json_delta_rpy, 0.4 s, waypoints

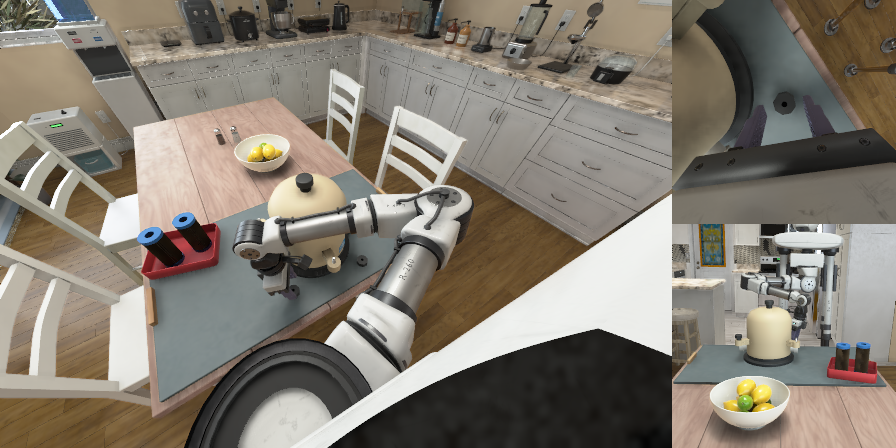R 544 -53 71, -7 -20 -98, -93 36 -1, 52. Base. Head -27 49. Camera 240 -36 651, 58 -30 -75, -45 -89 0

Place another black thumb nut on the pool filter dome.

{"arm": {"position": {"x": 1.4, "y": -0.7, "z": -36.8}, "rotation": {"roll": -0.1, "pitch": -0.1, "yaw": 0.3}}, "base": {"forward": 0.0, "left": 0.1, "turn_left": 0.0}, "head": {"pan": 0.1, "tilt": 0.0}}
